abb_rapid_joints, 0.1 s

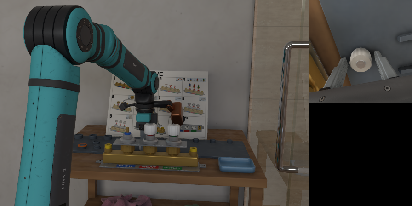R joints 26 9 103 0 68 78, 659 -287 31, 0 0 -100, 97 -23 0, 55. Camera -603 -155 421, 97 -13 -19, -13 -99 1
MoveAbsJ [25.6,8.7,103.3,0.0,67.8,77.8], vmax, fine, tool0;
g_MoveTo 55.4;

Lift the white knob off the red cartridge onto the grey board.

MoveAbsJ [25.6,8.0,101.6,0.0,70.3,77.8], vmax, fine, tool0;
